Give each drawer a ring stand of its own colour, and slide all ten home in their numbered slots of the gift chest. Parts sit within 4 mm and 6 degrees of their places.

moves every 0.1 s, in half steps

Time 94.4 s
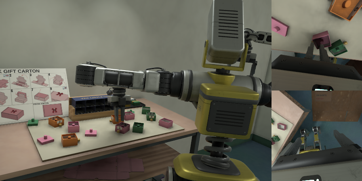C514 R637540536500600500600500493110e690497488 L484605515509598483588500548020e453539460

L414472458512496507500e520492400
L404486454514496508500e527490403
L402494455515496510505e532492407
L407502457513496510500
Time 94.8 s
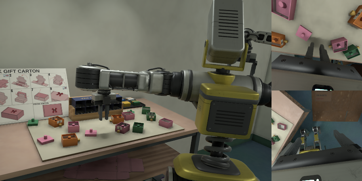C514 R637540536500600500600500493110e690496488 L463602505503600494586500551020e459538439

L417508461512496509500
L440512472509498506500
L465514484505498504500
L487510495
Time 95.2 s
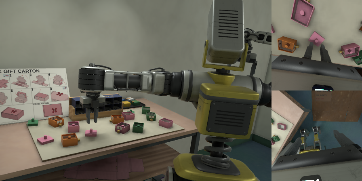C514 R637540536500600500600500493110e690497488 L452605500500600500585500553025e464537430

hold
hold
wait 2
L500514500
L500528500
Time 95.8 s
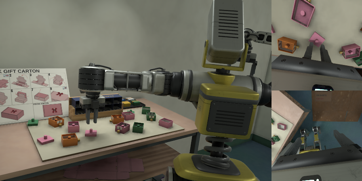C514 R637540536500600500600500493110e690496488 L452606500500600500585500553025e463537430

L500538500e496510505
L500542500
L499534502
L500522500
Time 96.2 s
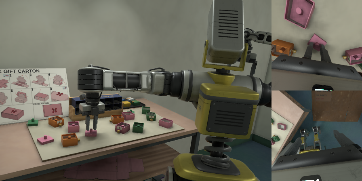C514 R637540536500600500600500493110e690496488 L452614500500600500585500553025e462538432

L500512500
L500506500502500501475
L500502500
hold
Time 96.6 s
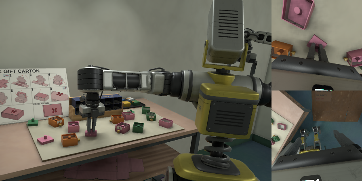C514 R637540536500600500600500493110e690496488 L452616500499600500585500553013e462538432

hold
L500498500
L501482503
L505466509
L525458535498494499500
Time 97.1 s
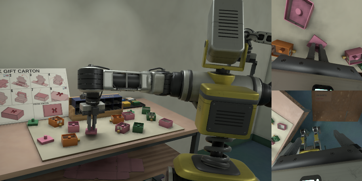C514 R637540536500600500600500493110e690496488 L453612501499600500585500553012e463537432

L545458565498488499500e474510550
L559466585500484500500e468516571
L562474593500482500500e467512590
L565482596500480500500e470512604
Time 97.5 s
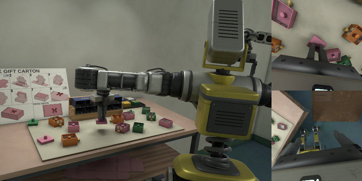C514 R637540536500600500600500493110e690497488 L464604517500600500579501562012e456540446

L566486599501480498500e478512612
L566490599501480498500e487512615
L567492597500482500500
L567494597502482501500
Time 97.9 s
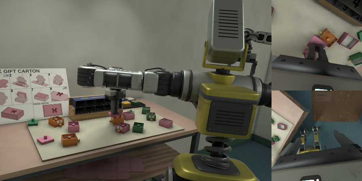C514 R637540536500600500600500493110e690497488 L478602539500600499569501572012e453542472

L567496597502480501500
L564500594502482501500
L558502587500484500500
L544506564501488498500
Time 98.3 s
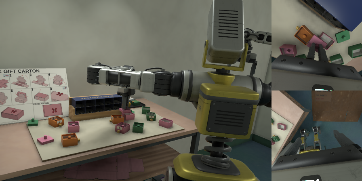C514 R637540536500600500600500493110e690496488 L492602559500600499559501581012e458544496

L528508539503492499500
L512504518
hold
hold
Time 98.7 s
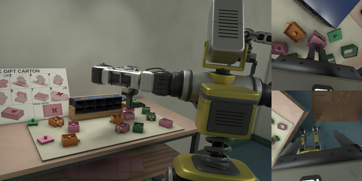C514 R637540536500600500600500493110e690496488 L496603564500600500556500583012e461545501

L498500499
hold
hold
hold
L498500499
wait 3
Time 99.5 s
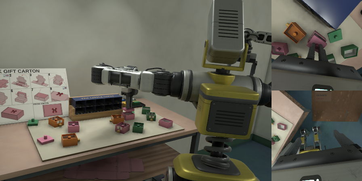C514 R637540536500600500600500493110e690497488 L495603564500600500556500583012e461545501

L500512500
L500522500498500499500
L500526500
L500526500501500498500
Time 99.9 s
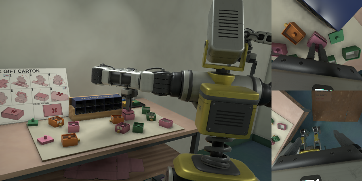C514 R637540536500600500600500493110e690497488 L495606564500600499556500583012e461546501

L500530500
L500536500
L502532501
L500524500
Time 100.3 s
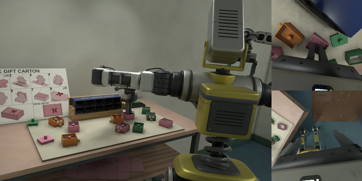C514 R637540536500600500600500493110e690497488 L495613564501600500556500583012e461548501

L500514500
L500508500500500500510
L500504500500500500508
hold
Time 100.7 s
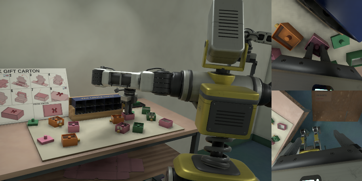C514 R637540536500600500600500493110e690497488 L495615564501600500556499583020e461548501

hold
hold
hold
L500480500
L500462504500496500500
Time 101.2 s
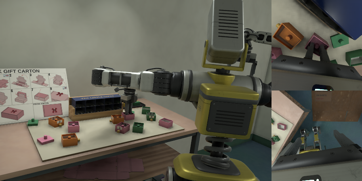C514 R637540536500600500600500493110e690497488 L495613564501600500555499583020e461548501

L507450526499482502500e509482521
L511450554499466502500
L515462577499452502500
L517478584500448500504
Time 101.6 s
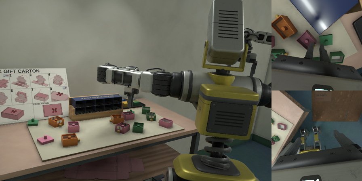C514 R637540536500600500600500493110e690497488 L498604577500600500530500595021e466545510

L513496565500460500500
L509510538500476500500
L502512516502488501500
hold
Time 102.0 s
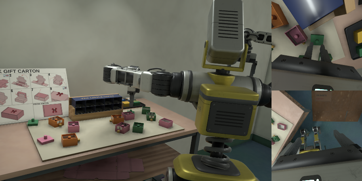C514 R637540536500600500600500493110e690497488 L499605584500600500514500599024e472546518

hold
hold
L500514500
L500528500
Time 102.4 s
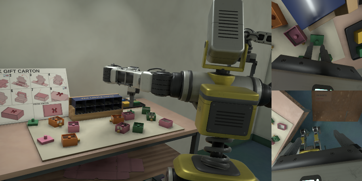C514 R637540536500600500600500493110e690497488 L499607584500600500514500599024e472547517

L500540500
L502542501
L502534501
L500522500
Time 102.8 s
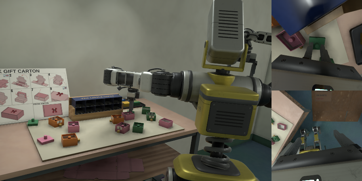C514 R637540536500600500600500493110e690497488 L499615584500600500514500599024e472550518

L498512499
L500508500500500500475
hold
hold
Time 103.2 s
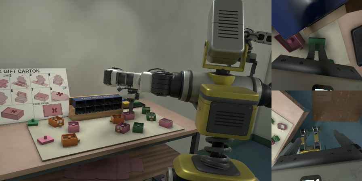C514 R637540536500600500600500493110e690497488 L499616584500600500515500599013e473550518

hold
L500498500
L502482501
L510462506500502500500
L541450521500504500500
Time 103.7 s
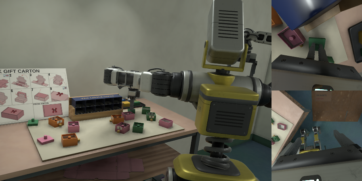C514 R637540536500600500600500493110e690497488 L501611585500600500515500599013e473549518

L576448536499506502500
L595458544499508502500
L594470545500510500500
L572486535500508500500
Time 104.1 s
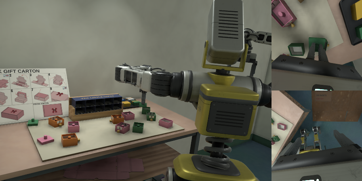C514 R637540536500600500600500493110e690497488 L520602594500600500522500598012e485546529

L547498523
L520504510
hold
L500500500
hold
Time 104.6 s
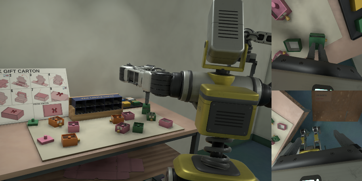C514 R637540536500600500600500493110e690497488 L524603596499600500522500598012e491546533

hold
hold
L502490501499500502500
L502482501500500504500
L502488501500500506500
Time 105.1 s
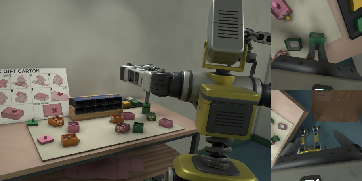C514 R637540536500600500600500493110e690497488 L525601597498600500522501597012e491545533

L502498501500500506500
hold
hold
hold
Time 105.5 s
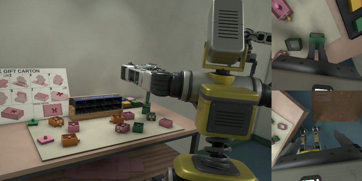C514 R637540536500600500600500493110e690497488 L525601597495600500522501598012e492545534

L500510500500498500500
L500522500
L500528500
L500526500
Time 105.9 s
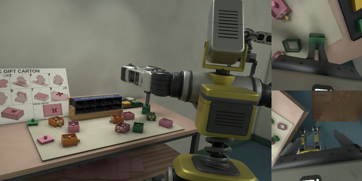C514 R637540536500600500600500493110e690497488 L525605597495600500521501598012e493547534

L500530500
L500534500
L500532500
L500524500
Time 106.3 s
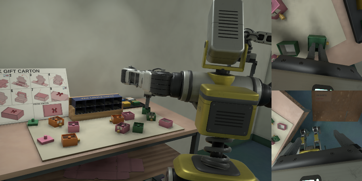C514 R637540536500600500600500493110e690497488 L525612597495600500521502598012e493550534

L500514500
L500508500500500500510
L500504500500500500508
hold
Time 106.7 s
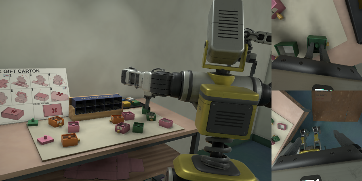C514 R637540536500600500600500493110e690497488 L525613597495600500521501598020e493551534

hold
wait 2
L498482499
L497464497
L488458476499500502500
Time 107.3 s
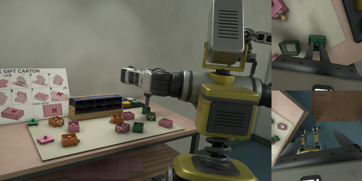C514 R637540536500600500600500493110e690497488 L524608596495600500521501598020e492549533

L474464451500500504500
L450472429502498505500
L432480415502498507500e415480437
L420486413501498509500
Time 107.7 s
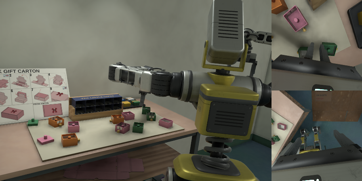C514 R637540536500600500600500493110e690497488 L513603580490600501521501598020e478545523

L416488413501500509505
L412490418502500507500
L408494421500498506500
L405496424499498508500
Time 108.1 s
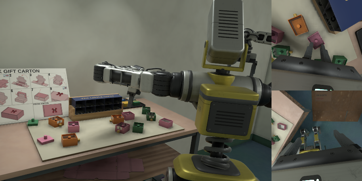C514 R637540536500600500600500493110e690497488 L494601562485599502520501598025e463544505

L404496428501498509500
L402496432501498509500
L399496435501498509500
L397498438501498509500
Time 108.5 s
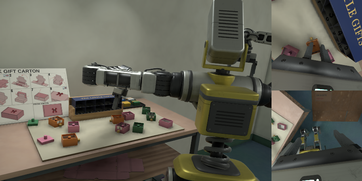C514 R637540536500600500600500493110e690497488 L473600548478598503518501598025e454543483

L397498440501500509500
L395498444501500509500
L394500448501498509500
L390500451503498510500
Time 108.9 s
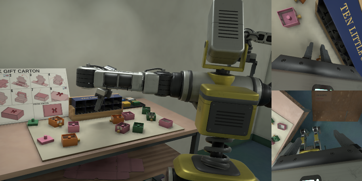C514 R637540536500600500600500493110e690497488 L450600536472596504518501598025e453542464

L390500452503498510500e505500438
L388500456501498509500e505502448
L389502461502498507500e506502462
L385502464501498509500e505500472
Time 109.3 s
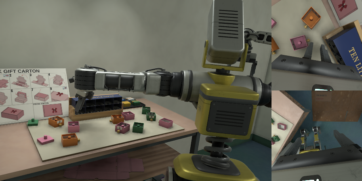C514 R637540536500600500600500493110e690497488 L426600526467594505516500599025e454542453

L385504466501498509500e503498486
L385502470503500510500e500500494
L384504472503500510500e498502506
L384506478501498509500e496504522
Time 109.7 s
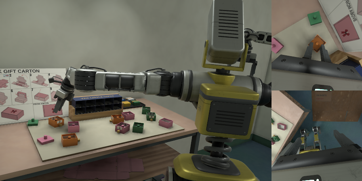C514 R637540536500600500600500493110e690497488 L400601519461592506516501599025e455542451

L384506484502498507500e492502538
L388508490503500508500e493502551
L396510496502500507500e495504562
L424510502502500507500
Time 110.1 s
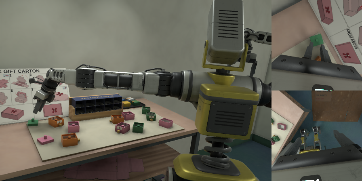C514 R637540536500600500600500493110e690497488 L377603516456590506515500599025e453543462

L454508508
L478504506
hold
hold
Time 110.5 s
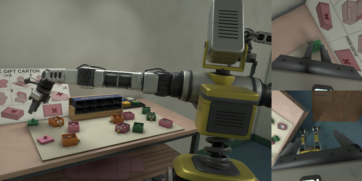C514 R637540536500600500600500493110e690497488 L373604517455589507515500599025e453544468

hold
hold
hold
L501500503
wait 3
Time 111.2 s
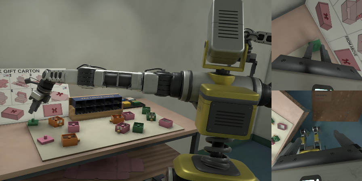C514 R637540536500600500600500493110e690497488 L373604518455589507515500599025e453543469

L500514500500498500500
L500528500
L500538500
L500542500
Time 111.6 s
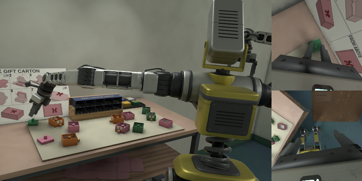C514 R637540536500600500600500493110e690497488 L373609518455589506514500599025e453544470

L500534500
L500522500
L501512498
L500508500500500500475
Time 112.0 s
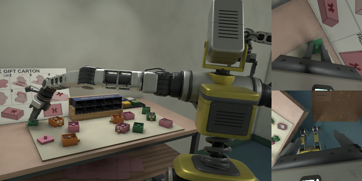C514 R637540536500600500600500493110e690497488 L373614517455589506514500599025e453544472

hold
hold
hold
L500496500
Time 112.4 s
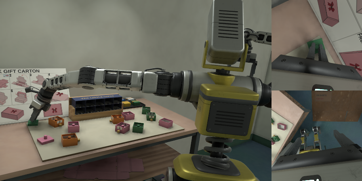C514 R637540536500600500600500493110e690497488 L373615518455589506514500599012e453545473

L503480499
L511464500
L539450498500502500500
L569442499500504500500e502494417
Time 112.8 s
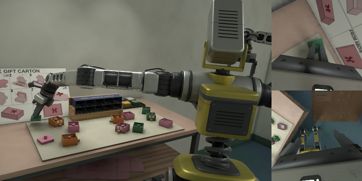C514 R637540536500600500600500493110e690497488 L379606518455589507515500599012e453543466

L590446501500504500500e506496414
L607458507500504500500e511496429
L616470511500506500500e511494444
L620478513499506497500e510498457
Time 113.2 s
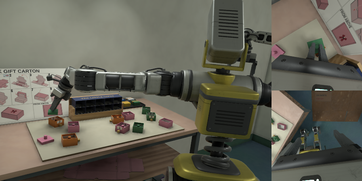C514 R637540536500600500600500493110e690496488 L402598519454589509519500598012e455542450

L622482518499506497500
L621488520499506497500
L620492521501506498500
L622494524501506498500e497504507
